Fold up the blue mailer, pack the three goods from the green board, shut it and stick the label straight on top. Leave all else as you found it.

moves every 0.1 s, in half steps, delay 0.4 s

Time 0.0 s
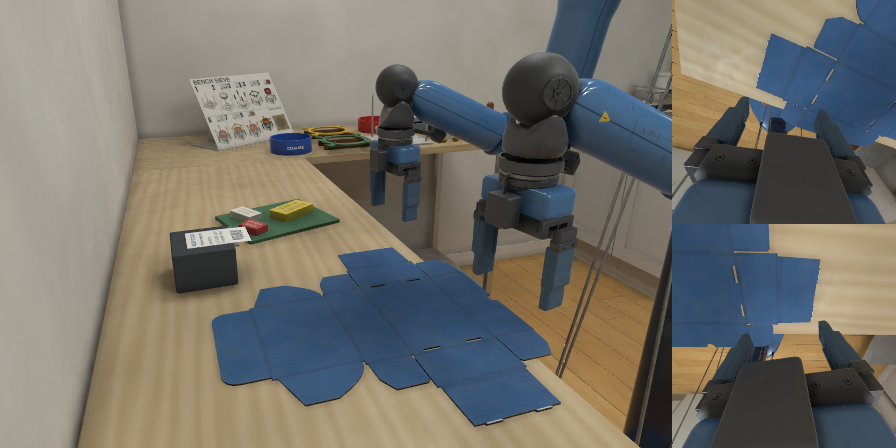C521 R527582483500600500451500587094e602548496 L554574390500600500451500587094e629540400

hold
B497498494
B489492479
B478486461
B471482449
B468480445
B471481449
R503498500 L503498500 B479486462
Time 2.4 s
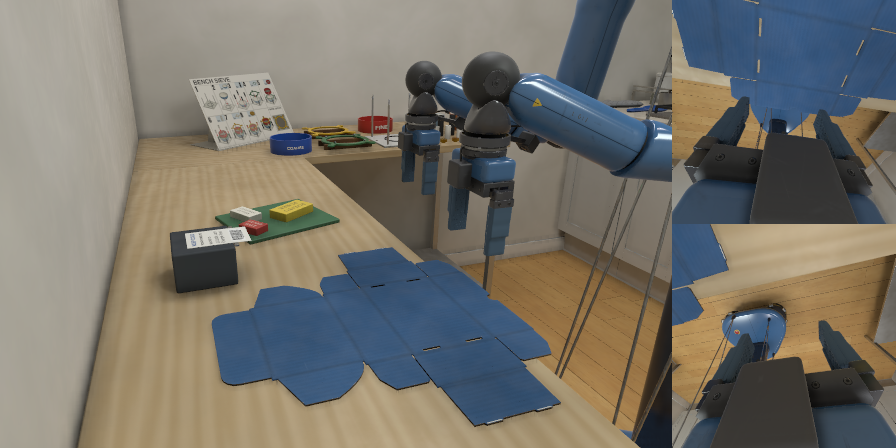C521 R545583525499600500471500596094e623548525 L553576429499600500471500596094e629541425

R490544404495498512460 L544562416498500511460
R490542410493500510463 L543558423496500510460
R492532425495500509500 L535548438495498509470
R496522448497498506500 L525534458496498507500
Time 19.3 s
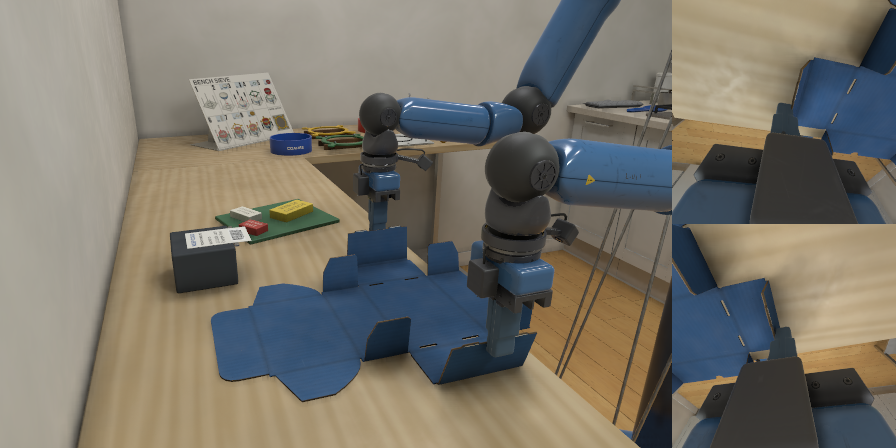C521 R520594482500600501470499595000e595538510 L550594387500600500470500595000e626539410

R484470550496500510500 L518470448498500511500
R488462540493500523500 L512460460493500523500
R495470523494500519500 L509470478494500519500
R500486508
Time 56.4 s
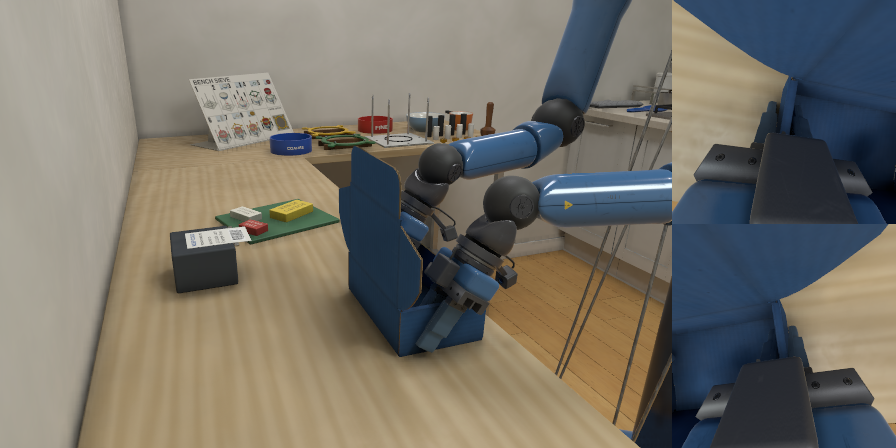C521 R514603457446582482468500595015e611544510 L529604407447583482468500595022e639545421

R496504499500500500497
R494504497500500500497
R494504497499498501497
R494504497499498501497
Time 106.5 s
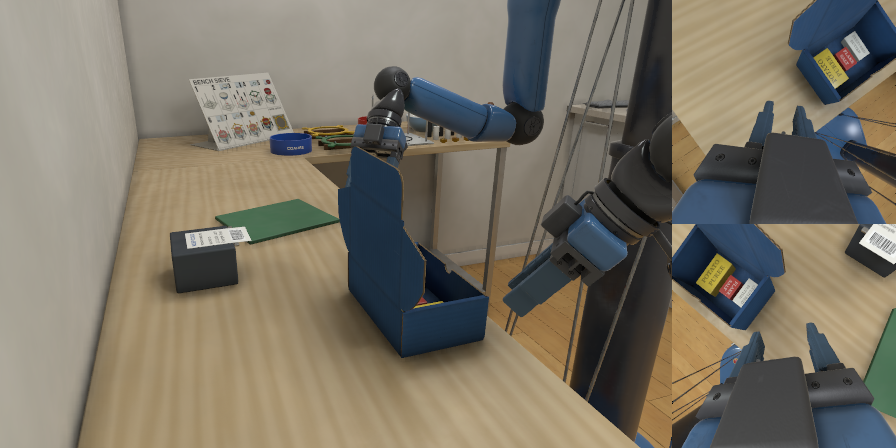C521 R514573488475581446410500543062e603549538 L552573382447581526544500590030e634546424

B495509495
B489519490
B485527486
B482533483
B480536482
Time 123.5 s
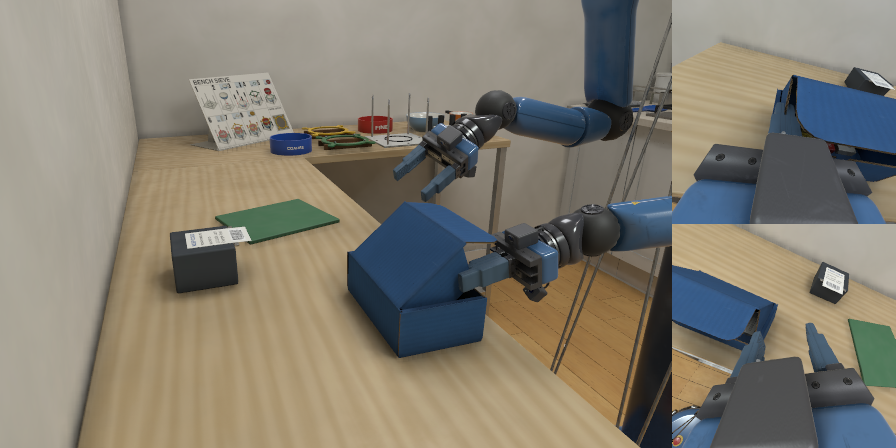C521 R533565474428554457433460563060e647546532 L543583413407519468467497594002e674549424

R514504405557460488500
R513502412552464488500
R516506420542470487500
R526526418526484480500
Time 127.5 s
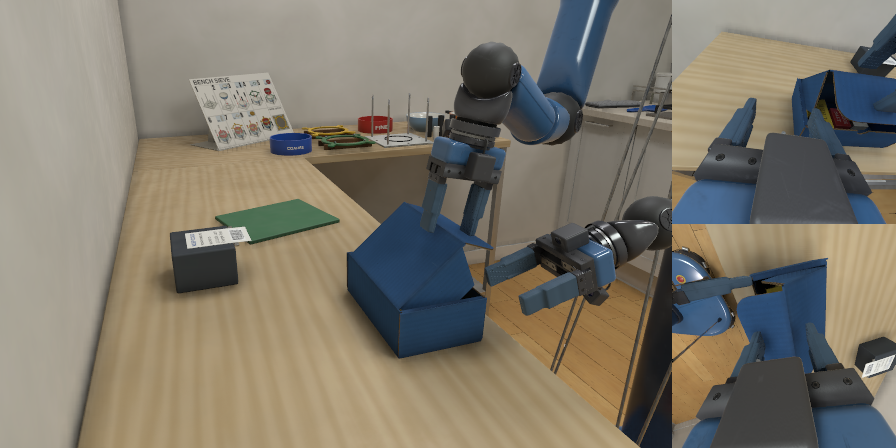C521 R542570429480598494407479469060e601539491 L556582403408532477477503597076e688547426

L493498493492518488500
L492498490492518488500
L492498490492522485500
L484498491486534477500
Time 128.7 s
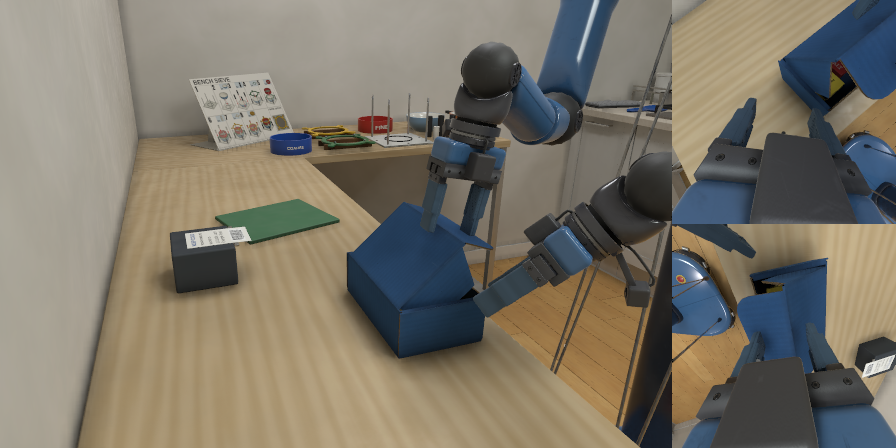C521 R542571429480598494407479469060e602539491 L547581396439576523558522578076e654547417

L480506516483544463500
L489502509488526478500
L497500503495510493500
hold
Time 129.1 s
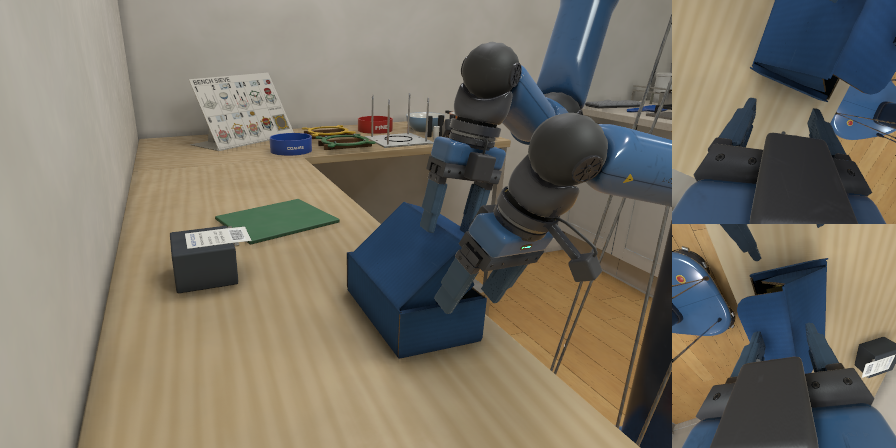C521 R542570429480598494407479469060e601539491 L542583400480594526590507543076e629538410

hold
hold
hold
hold
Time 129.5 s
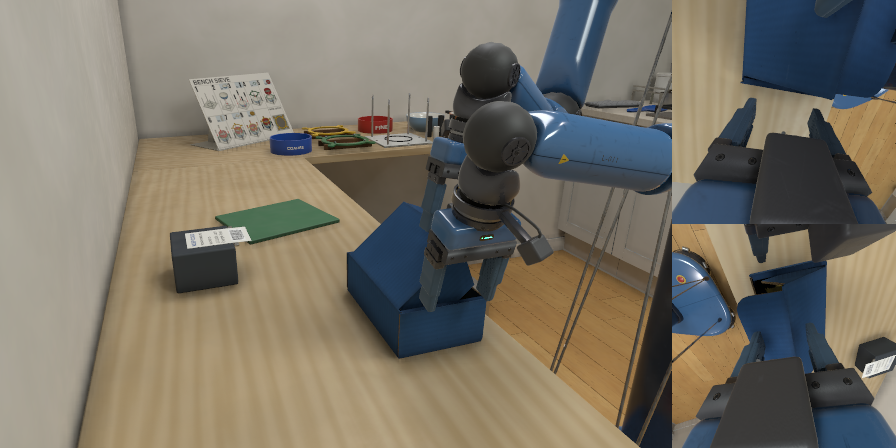C521 R541571429480598494407479469060e601539491 L540584402492597523595500531076e621533410

L500502500
L500502500
hold
hold
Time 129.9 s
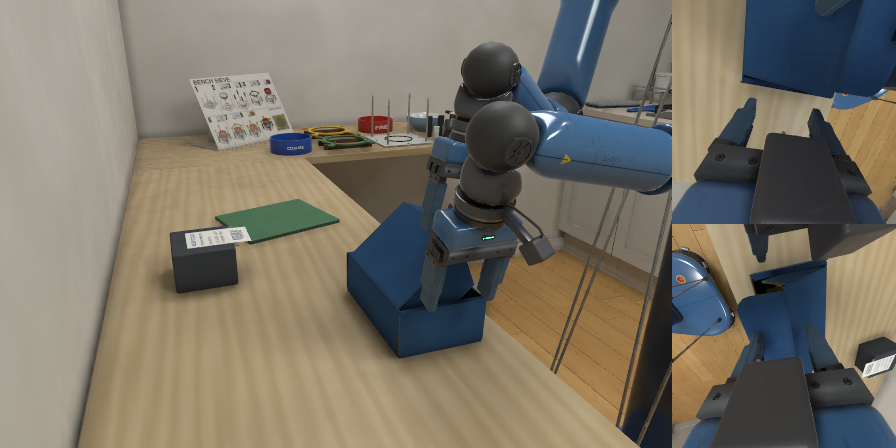C521 R542570429480598494407479469060e601539491 L540584401492597523595500531076e621533410

R497500503 L495512512
R496500504 L491524522
L491522522
R497502500501500499500 L494516516
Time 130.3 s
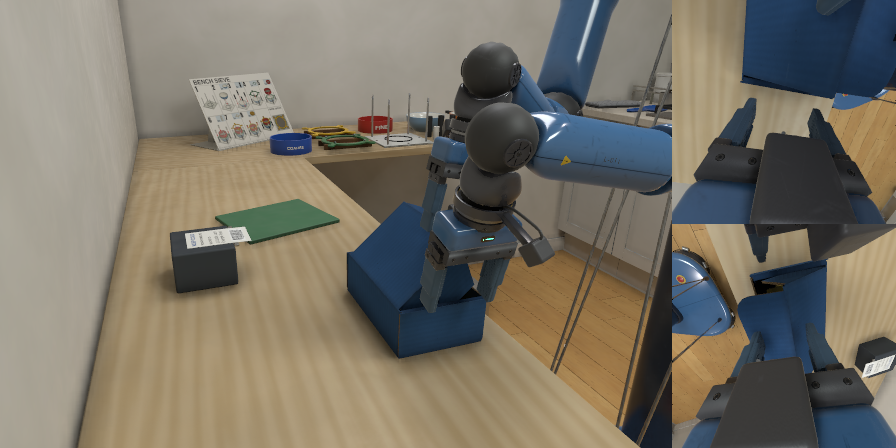C521 R542570429480598494407479469060e601539491 L540584401492597523595500531076e621533410

R497504500 L496520510
R497506500500500497500 L500526503
R496510499501500496500 L500516500
R491516498
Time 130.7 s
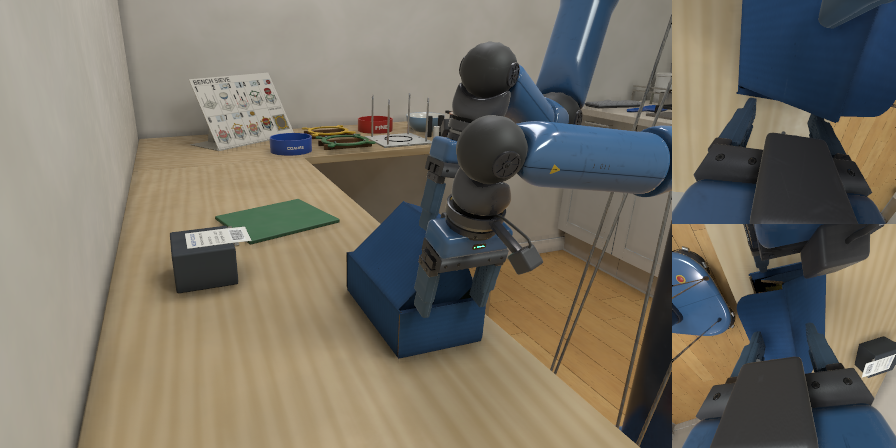C521 R541570430480598494407479469060e601539492 L539588405492597523595500531076e621533411

R487524496501500496500
R484528494501500496500
R481528494501500496500
R480528492501500496500
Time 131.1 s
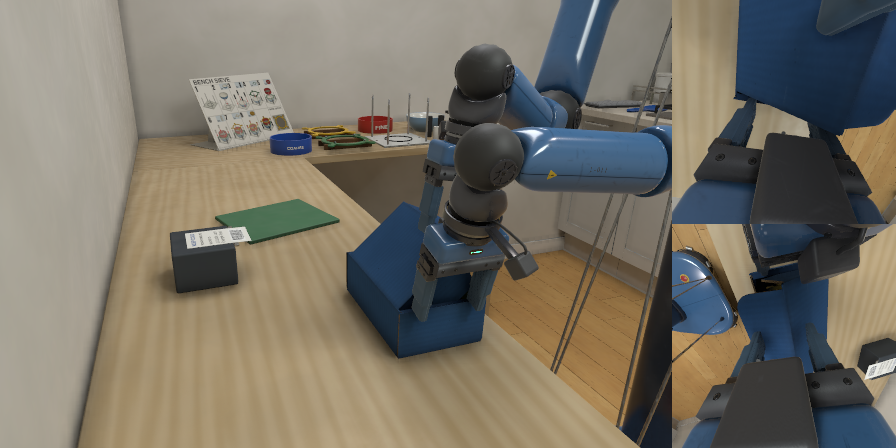C521 R541572430483598495407482469060e600538491 L538590406492597524595500531076e620533411

R480526492
R481522494
R484520494500500503500 L500516500
R488518495499500504500
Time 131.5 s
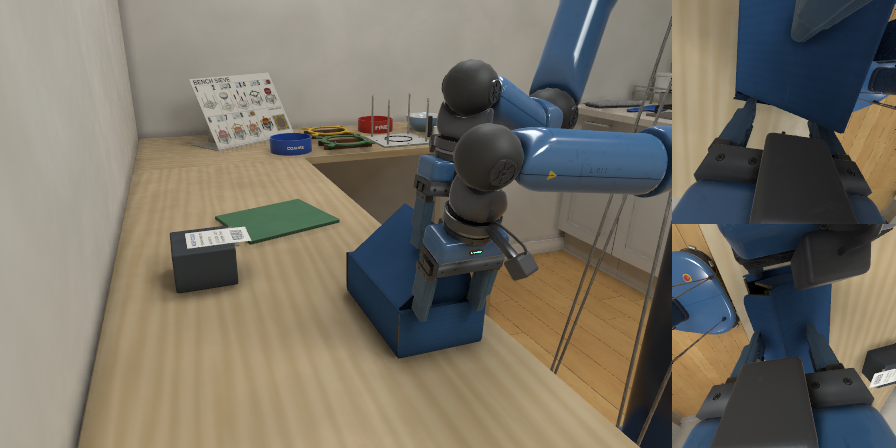C521 R538578429487599496406486469060e597537489 L538590406492597524595500531076e620533411

R494516497496500510500
R497518500494500516500
R501520501493500523500
R509520502491500527500
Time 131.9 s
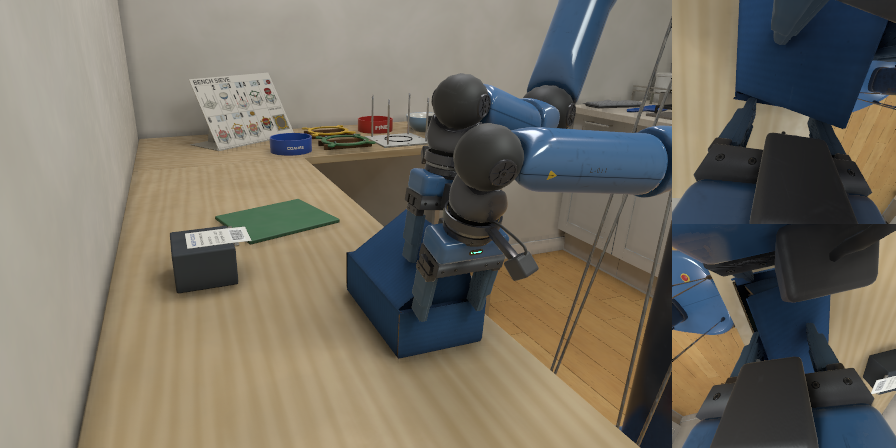C521 R535582428487599496406486469061e596536488 L538590406492597524595500531076e620533411

R524518509491500527500
R542518514493500523500
R542524514496500513500
R530528511
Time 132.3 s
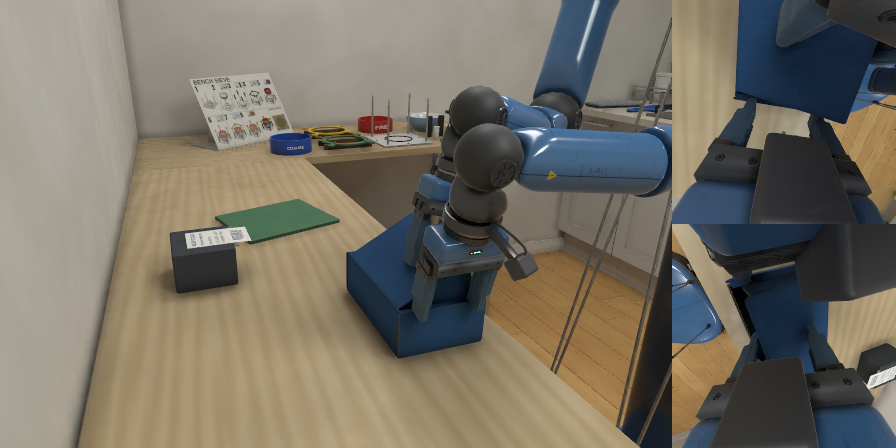C521 R536584428473596491409471470061e601539492 L538590406492597524595500531076e620533411

R519530506501500496500
R510528504502500491500
R504522501
R500514500
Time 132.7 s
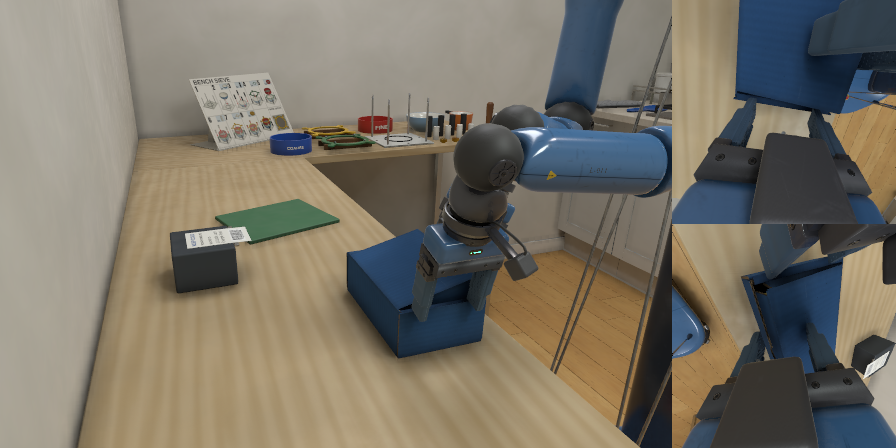C521 R544589431459590487414457472061e613545503 L538590406492597524595500531076e620533411

hold
R500504500
hold
hold
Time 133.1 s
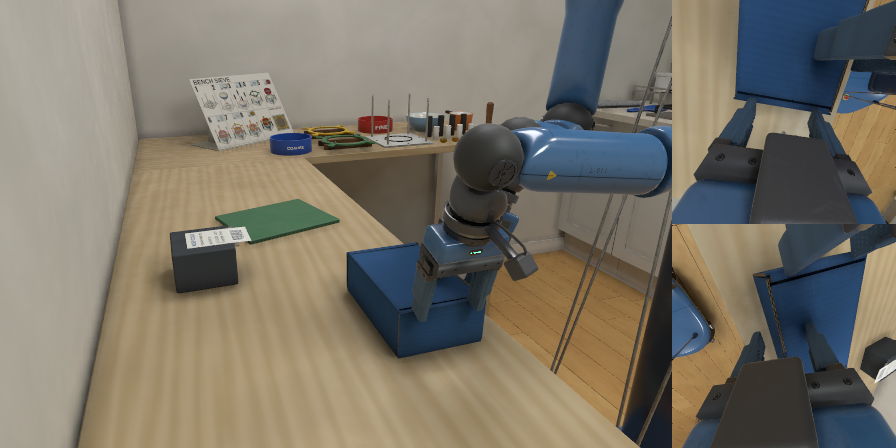C521 R545593431462592488413460472060e614546503 L538590406492597524595500531076e620533411

R500484500501500499470 L501494496
R500462506 L501472496
R487442532499500501500 L503454500
R470438562497500506500 L505448507
R435458574495500514500 L484450512
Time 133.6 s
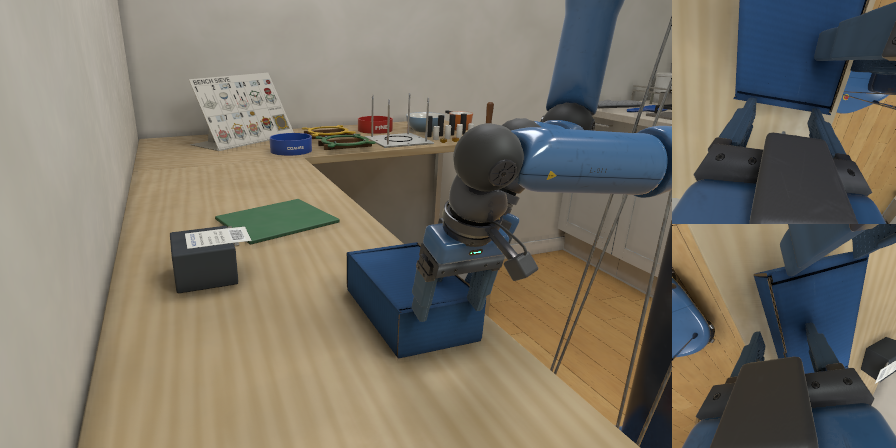C521 R546593432462592488413460472060e614546504 L538590406492597524595500531076e620533411

R398482572493500523500 L459458512
R377496569493500526500 L456476506
R371502564493500526500 L463490502
R371502561491500527500 L479496500
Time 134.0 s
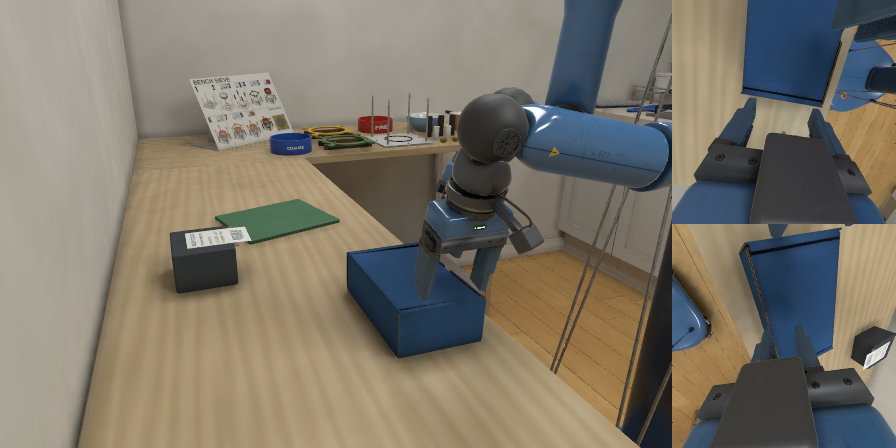C521 R541581440459590486414457472030e615547507 L538581406492597523595500531076e621534412

R374500561490500529500
R377498564490500529500
R377498566490500529500
R375498565490500529500
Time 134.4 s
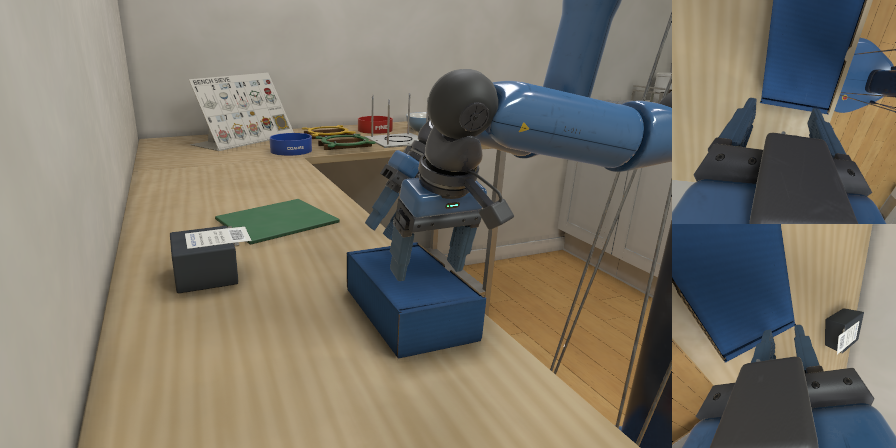C521 R514581456444580481424441475030e613547512 L530576408492597523595500531076e613528411

R378500562491500527500
R399500551494500522500 L497502500
R427500536496502516500
R464498519498502509500
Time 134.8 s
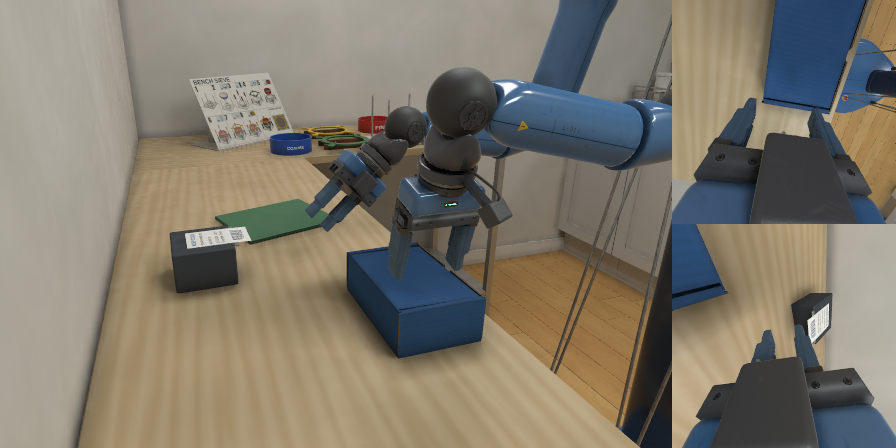C521 R484580472427563475440423480030e602545514 L530576408492597523595501531076e612527411

R492496506499500504500
hold
R501500499
hold
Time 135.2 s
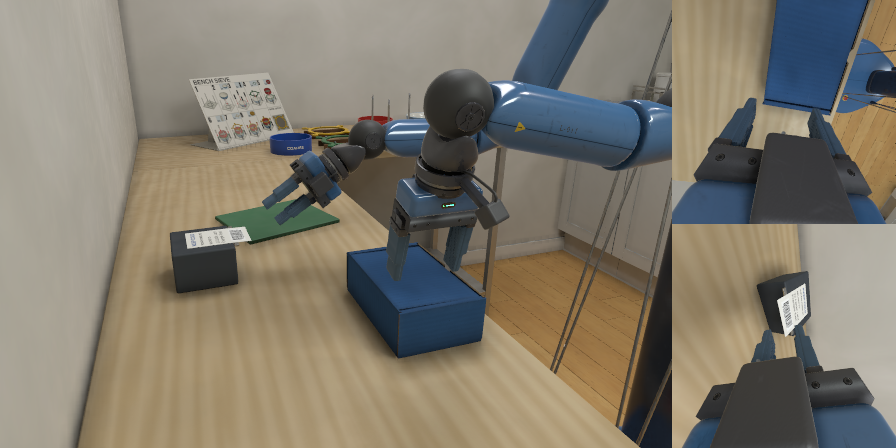C521 R467581480420554473449416483030e592541515 L529576408492597523595500531076e612527411

R499504499
R497514497499500501500
R494522495499498504500
R480530490497498506500
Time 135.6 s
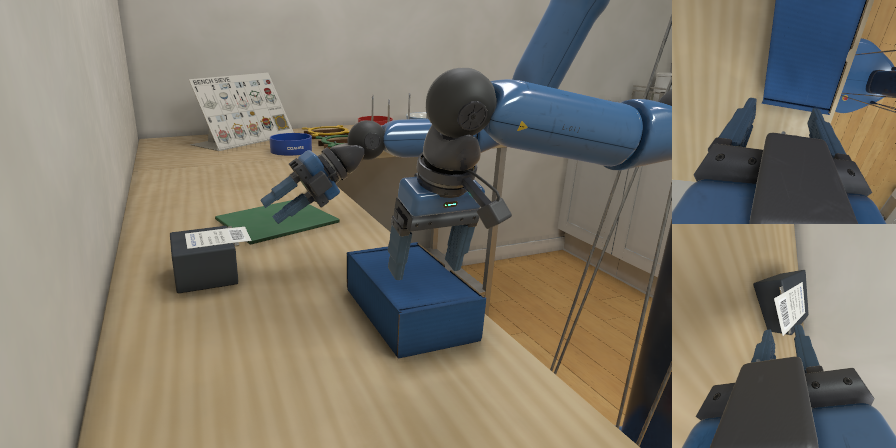C521 R468580480419553473450415483030e592541515 L530576408492597523595500531076e612527411

R464534486496500507500
R457522485499500507500
R460512485499500504500
R467500489
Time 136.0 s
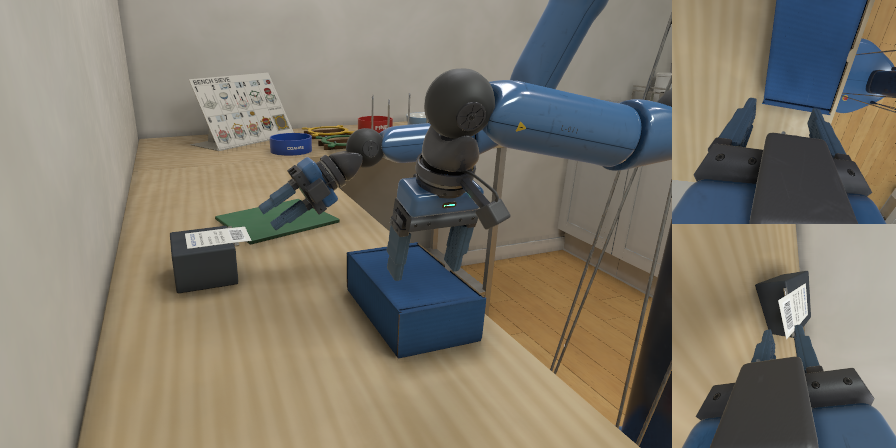C521 R465585479418550472452414484030e590540514 L530576408492597523595500531076e612527411

R477494493
R488490495
R494488497
R499490499
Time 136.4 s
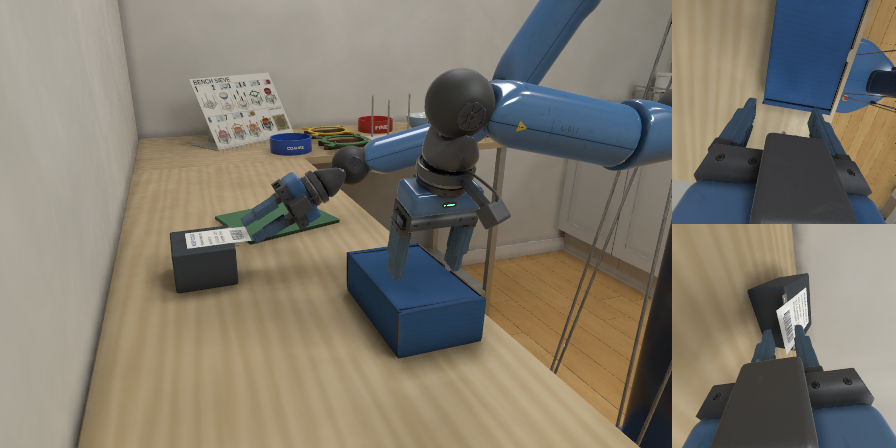C521 R457589476416547471456412485030e581535512 L530576408492597523595500531076e612527411

R499496499
hold
hold
R500498500500500500470
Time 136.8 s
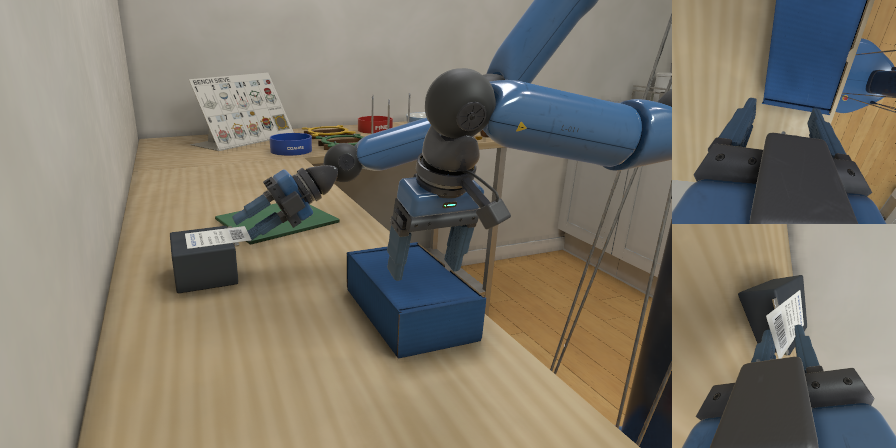C521 R454586475416547471456412485030e577532510 L530576408492597523595500531076e612527411

R501498501
hold
hold
hold
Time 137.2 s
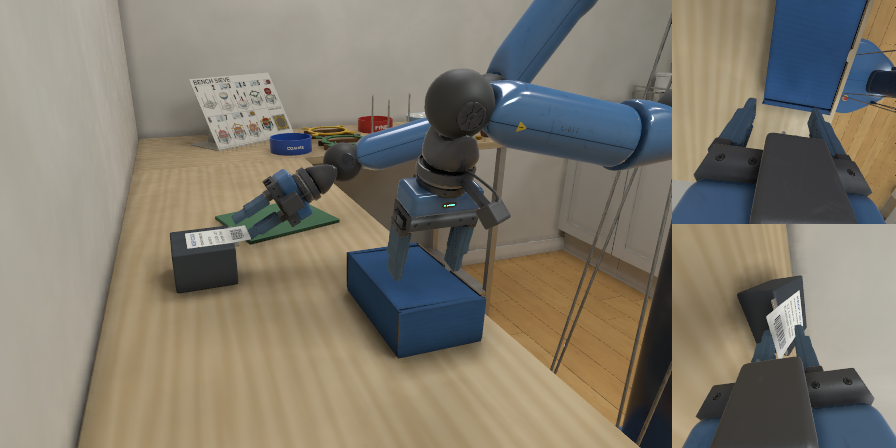C521 R454587475417547471455412485030e576532510 L530576408492597523595500531076e612527411

hold
hold
R503494500
R506488503
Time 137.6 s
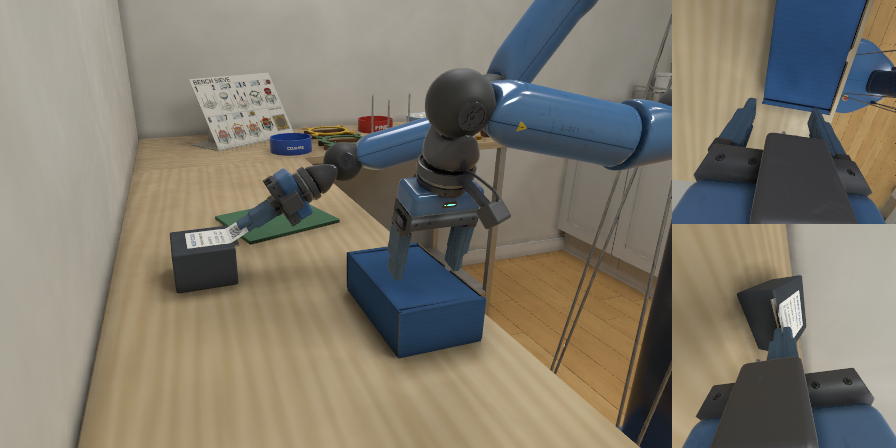C521 R454586475416547471456412485000e577532510 L530576408492597523595500531076e612527411

R516482506
R524474509
R536464511
R546458515
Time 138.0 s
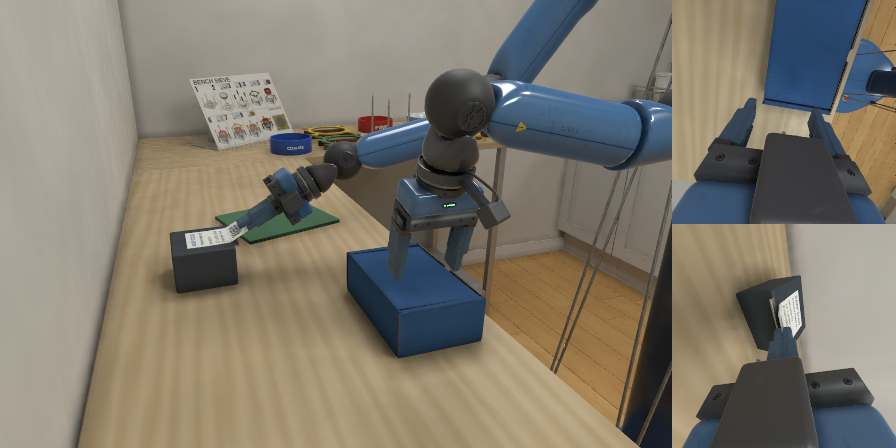C521 R454585475417547471456412485000e578533511 L530576408492597523595500531076e612527411

R553450519
R563444517
R585450508500500503500
R609462497499500504500
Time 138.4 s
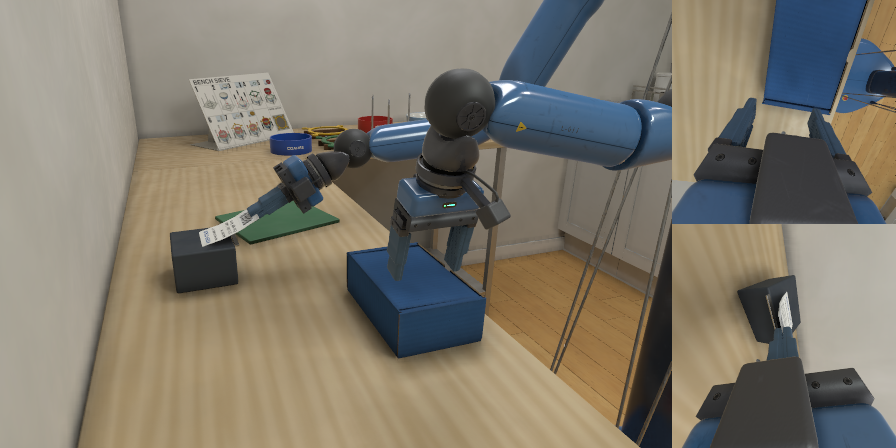C521 R461579477417547471455412485000e585537513 L530576408492597523595500531076e612527411

R621480486499500504500
R624494477499500504500
R623502472497500506500
R622504468497500506500
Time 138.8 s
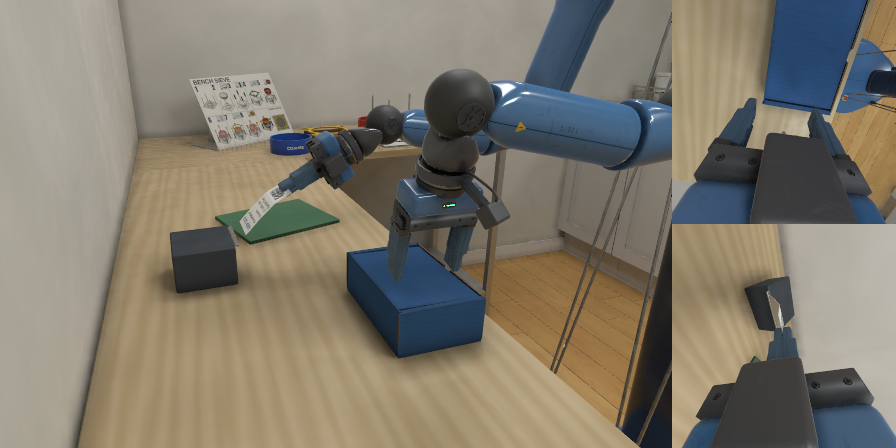C521 R481568480416546472456411485000e607546518 L530576408492597523595500531076e612527411

R617508455498500509500 L500500500
R608510441495500512500
R594516424495500514500
R578520412495500517500
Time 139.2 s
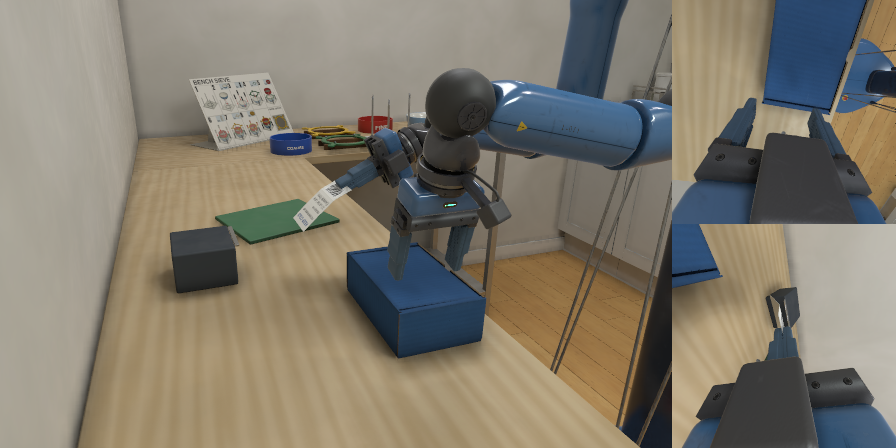C521 R505567475414543472459410486000e625549522 L530576408492597523595500531076e612527411

R560524395492498520500
R546524388491498522500
R532518402492498517500
R521512427494498513500
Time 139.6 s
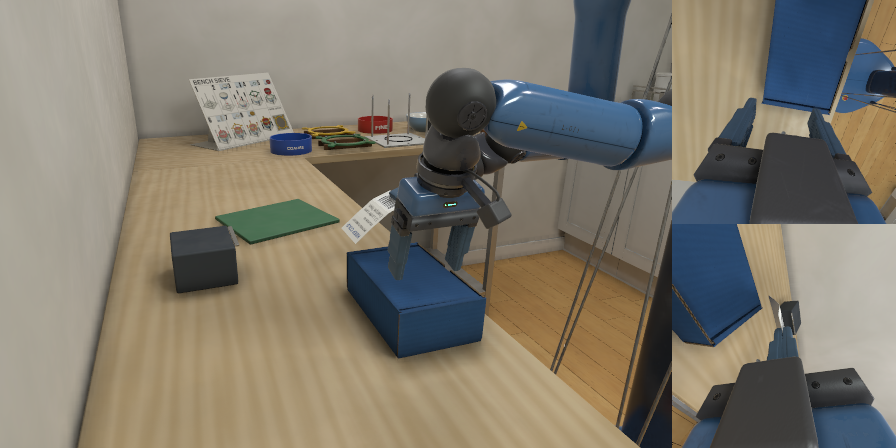C521 R527569461410534472468406489000e638548532 L530576408492597523595500531076e612527411

R511506461
R505500488500500503500
hold
hold
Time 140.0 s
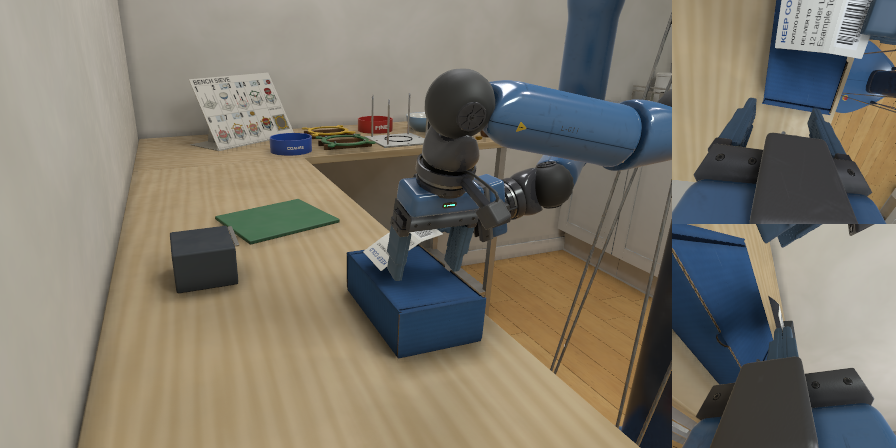C521 R536574437407518469483402494000e629549525 L530576408492597523595500531076e612527411

hold
hold
R499508501 L492504517494500497460
R499518504 L483506536490500496460
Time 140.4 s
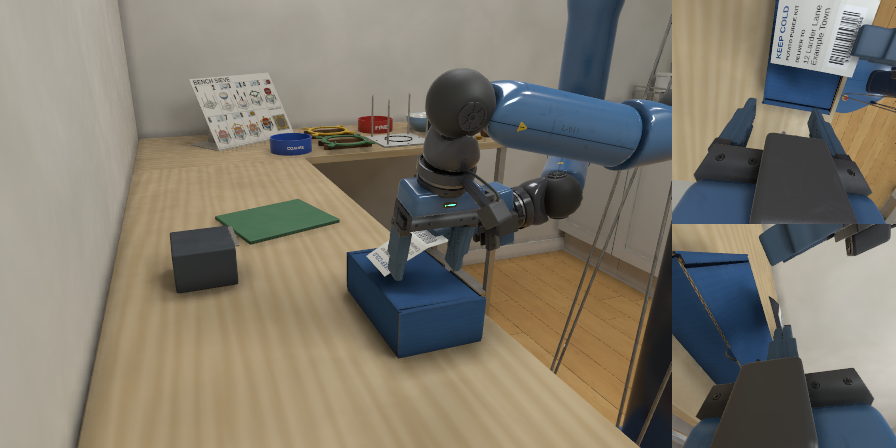C521 R537574436406517469484401494000e628549524 L530576408492597523595500531076e612527411

R502528504 L474508558483500495460
R503534503 L466512572477500493460
R504536504 L462516580477500493460
R507534504 L465520574480500492469
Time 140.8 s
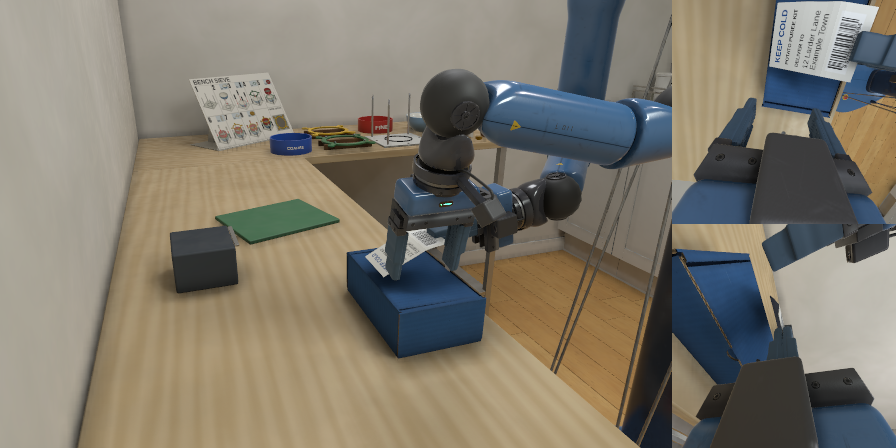C521 R537576436406517469484401494000e628549524 L528577412493598520595500531072e610526414

R509530502 L479532546486500495500
R507522501 L492538520
R506510500 L499536504
L501528499
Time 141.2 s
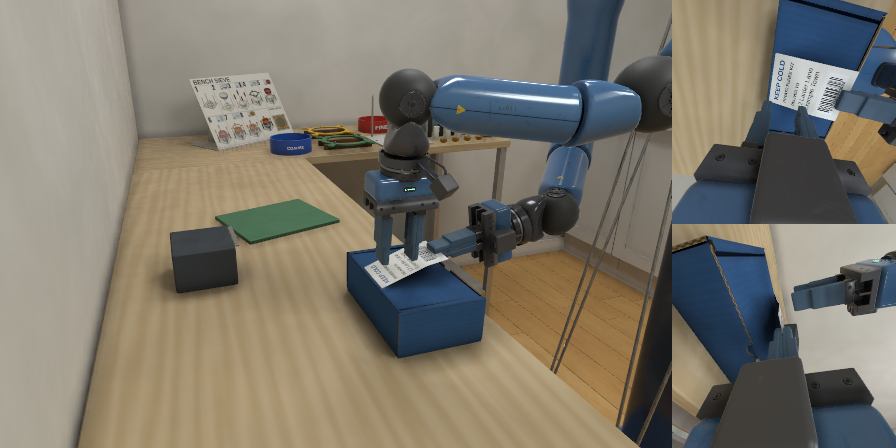C521 R538584437406517469484401494000e627549523 L521581428499600503595500531032e601517425

R500500500 L501520499
L500516500
L499508501
hold
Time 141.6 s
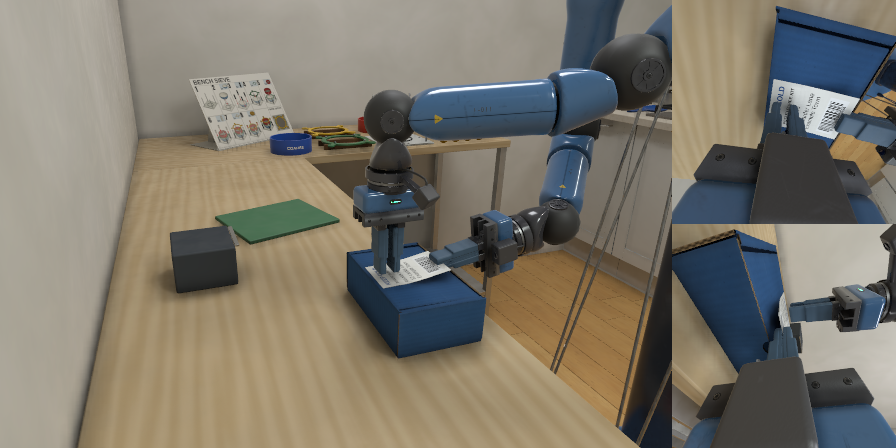C521 R539587437406517469484401494000e627549522 L520588431500600500595500531012e598513427

L500506500500500500500
hold
R501500501500500500512
hold
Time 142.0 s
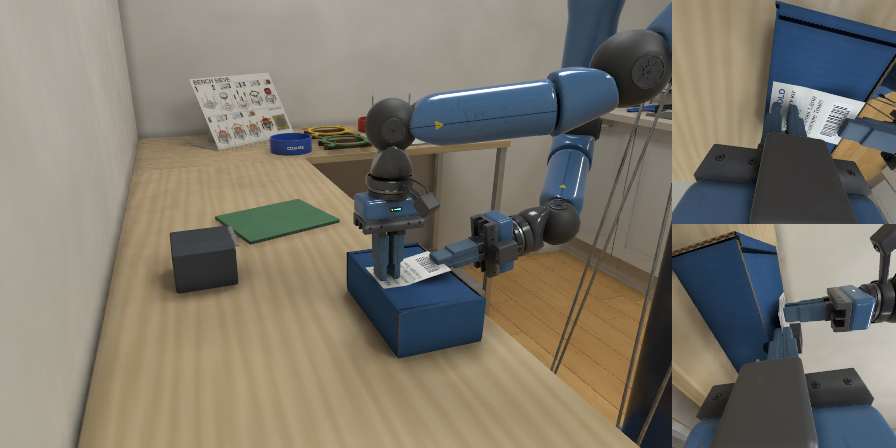C521 R539587437406517469484401494000e627549522 L520590430500600500595500531012e597512427

hold
hold
hold
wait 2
R503500503
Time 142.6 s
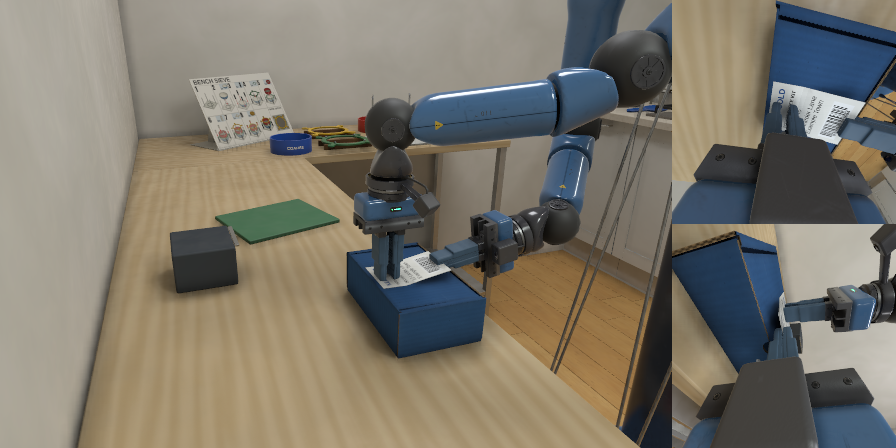C521 R539587437406517469484401495012e627549522 L520590430500600500595500532011e597513427

R507498504
R520496508
R532496510 L501504501
R542494514 L503492503
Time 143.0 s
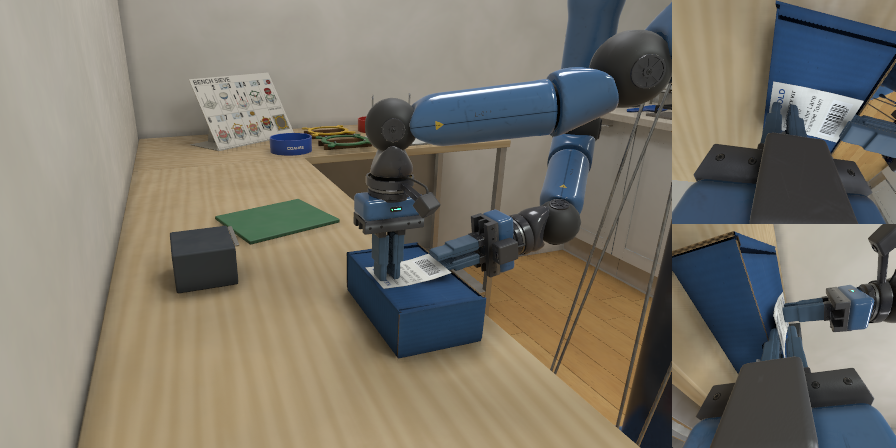C521 R539587437406516469484401495012e627549522 L520590430500600500595500532011e597513427

R543492521500500497500 L507478504
R524480539502500491500 L530478511
R503470559506500484500 L553488519
R493462572507500477500 L547510516
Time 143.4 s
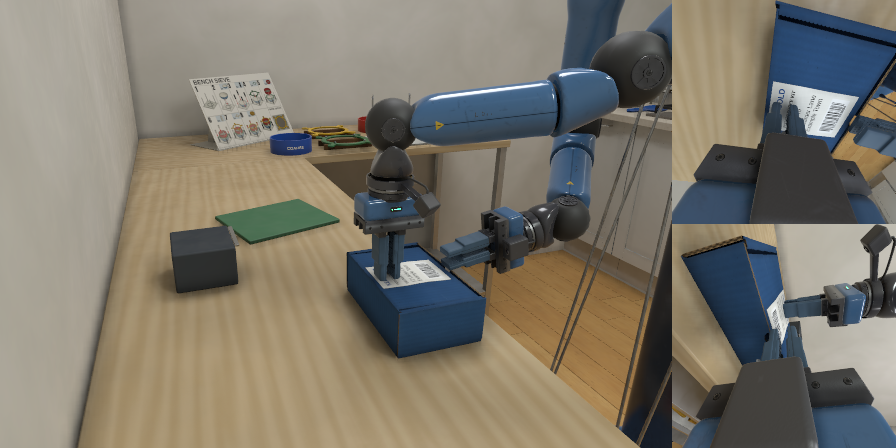C521 R546586440406517469484401494012e629549527 L520589431500600500595500531012e598514427

R492458580509500476500 L523524507
R490456583509500476500 L507524501
R488460578509500476500 L500514500
R491468563508500480500 L501494501
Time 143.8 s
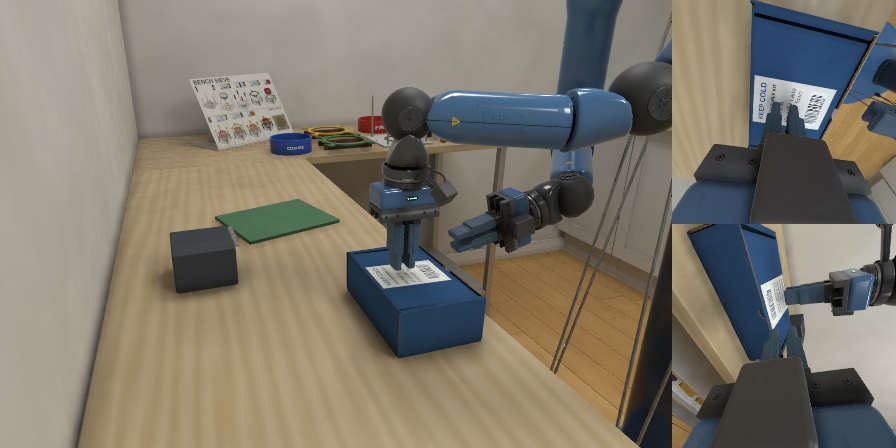C521 R548580451409529470472404491012e635547540 L528587433499600500595500531012e608524428

R495476544505500486500 L509478502
R497486524 L532478510
L552490518
L543510515
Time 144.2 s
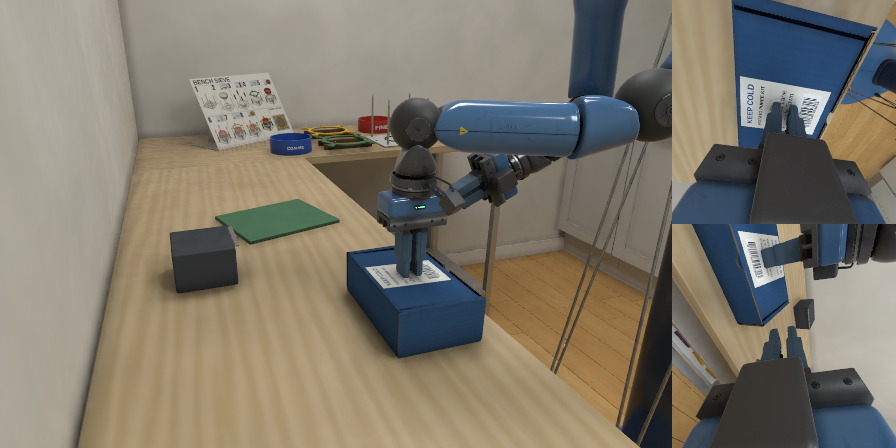C521 R547571468416547472456412485012e647544546 L529589434500600500595500531012e609525428

L520526508
L506526503
hold
L499484499
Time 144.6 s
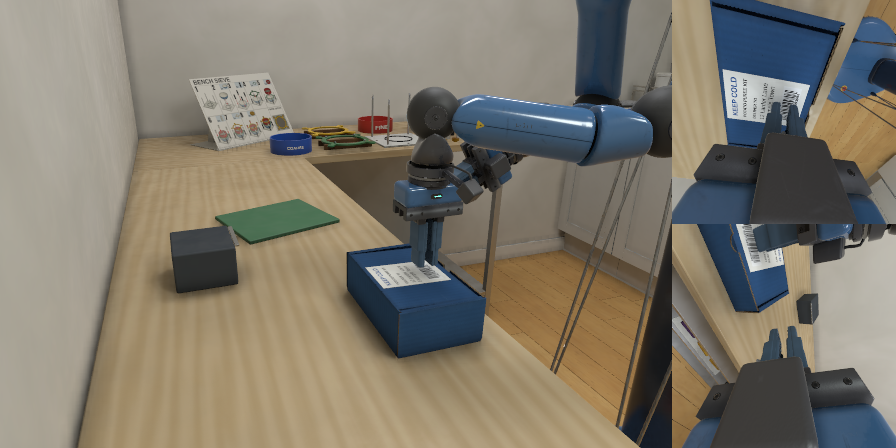C521 R547569471418549472453413484012e649543546 L537588436499600500595501531012e617532429

L499464499
L500470500
L501488501
hold
